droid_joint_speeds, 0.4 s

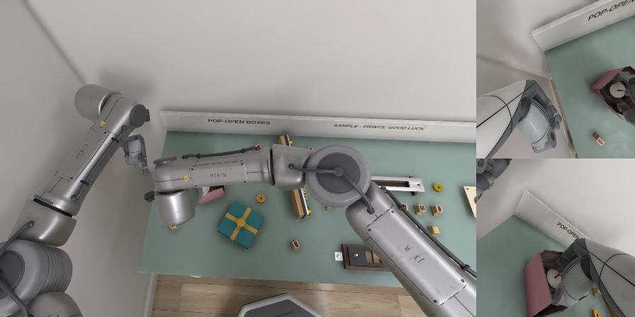R joints 99 4 -91 61 -118 92 -70, 640 139 45, 8 -11 -99, 85 -52 13, 25, tips 14 22 134, 16 79 135, 7 47 78, -11 44 70. L joints 79 51 -69 72 95 -97 37, 683 299 115, -71 -1 -71, -71 -1 71, 0, tips 22 -47 87, 19 -52 134, 7 -47 80, -11 -44 72. Torso joints 681. Base. Camera 323 110 784, 45 -10 -89, -24 -97 -1

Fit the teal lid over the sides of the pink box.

[0.06, 0.05, 0.04, 0.05, 0.05, 0.04, -0.01, 0.76, 0.000, 0.000, 0.000, 0.000, 0.000, 0.000, 0.000, -0.001, 0.003, 0.000, 0.000, 0.002, 0.00, 0.00, 0.00, 0.01, 0.00, 0.00, 0.00, 1.00, 0.000, 0.000, 0.000, 0.000, 0.000, 0.000, 0.000, 0.000, 0.000, 0.000, 0.000, 0.000, 0.000, 0.000, 0.000, 0.000]
